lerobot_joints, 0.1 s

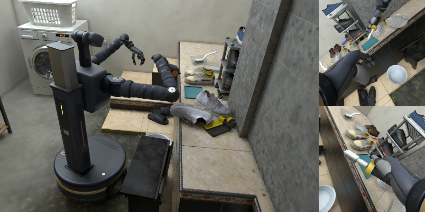R joints 83 73 -61 122 53 -94 65, 518 -377 833, 17 -12 -98, 88 -42 20, 0, tips 65 96 79, 22 51 88, 5 47 83, -12 44 78, -29 46 70. L joints 77 10 -42 80 84 -88 -11, 543 -54 856, -10 -18 -98, -26 95 -14, 34, tips 15 -22 124, 24 -71 126, 7 -71 125, -10 -40 66, -21 -39 60. Torso joints 398. Base. Camera -923 -1047 1564, 75 40 -53, 50 -86 6
{"right_j1.pos": 83.2, "right_j2.pos": 72.7, "right_j3.pos": -61.2, "right_j4.pos": 121.7, "right_j5.pos": 52.9, "right_j6.pos": -94.1, "right_j7.pos": 64.6, "right_grip.pos": 0, "right_thumb_x.pos": 64.8, "right_thumb_y.pos": 96.4, "right_thumb_z.pos": 79.3, "right_index_x.pos": 21.8, "right_index_y.pos": 50.6, "right_index_z.pos": 88.2, "right_middle_x.pos": 5.1, "right_middle_y.pos": 47.1, "right_middle_z.pos": 83.0, "right_ring_x.pos": -11.6, "right_ring_y.pos": 44.3, "right_ring_z.pos": 77.7, "right_little_x.pos": -29.2, "right_little_y.pos": 46.2, "right_little_z.pos": 69.9, "left_j1.pos": 76.7, "left_j2.pos": 10.2, "left_j3.pos": -42.3, "left_j4.pos": 79.8, "left_j5.pos": 84.2, "left_j6.pos": -88.1, "left_j7.pos": -10.9, "left_grip.pos": 36, "left_thumb_x.pos": 15.0, "left_thumb_y.pos": -22.0, "left_thumb_z.pos": 124.4, "left_index_x.pos": 23.6, "left_index_y.pos": -71.2, "left_index_z.pos": 125.6, "left_middle_x.pos": 6.7, "left_middle_y.pos": -71.4, "left_middle_z.pos": 125.5, "left_ring_x.pos": -10.0, "left_ring_y.pos": -40.3, "left_ring_z.pos": 66.2, "left_little_x.pos": -21.1, "left_little_y.pos": -38.9, "left_little_z.pos": 59.8, "t1.pos": 397.9, "forward.pos": 0.0, "left.pos": 0.0, "turn_left.pos": 0.0}

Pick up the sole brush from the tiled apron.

{"right_j1.pos": 83.2, "right_j2.pos": 72.6, "right_j3.pos": -61.3, "right_j4.pos": 121.6, "right_j5.pos": 52.9, "right_j6.pos": -94.2, "right_j7.pos": 64.6, "right_grip.pos": 0, "right_thumb_x.pos": 64.1, "right_thumb_y.pos": 95.4, "right_thumb_z.pos": 80.0, "right_index_x.pos": 21.8, "right_index_y.pos": 48.9, "right_index_z.pos": 84.2, "right_middle_x.pos": 5.1, "right_middle_y.pos": 46.4, "right_middle_z.pos": 77.3, "right_ring_x.pos": -11.6, "right_ring_y.pos": 44.0, "right_ring_z.pos": 73.4, "right_little_x.pos": -29.3, "right_little_y.pos": 46.5, "right_little_z.pos": 68.7, "left_j1.pos": 76.7, "left_j2.pos": 10.2, "left_j3.pos": -42.2, "left_j4.pos": 79.8, "left_j5.pos": 84.2, "left_j6.pos": -88.1, "left_j7.pos": -11.0, "left_grip.pos": 36, "left_thumb_x.pos": 15.1, "left_thumb_y.pos": -22.7, "left_thumb_z.pos": 124.5, "left_index_x.pos": 23.5, "left_index_y.pos": -70.7, "left_index_z.pos": 125.7, "left_middle_x.pos": 6.7, "left_middle_y.pos": -71.4, "left_middle_z.pos": 125.5, "left_ring_x.pos": -10.0, "left_ring_y.pos": -40.4, "left_ring_z.pos": 65.7, "left_little_x.pos": -20.9, "left_little_y.pos": -39.3, "left_little_z.pos": 59.6, "t1.pos": 397.9, "forward.pos": -4.9, "left.pos": 0.0, "turn_left.pos": -0.7}
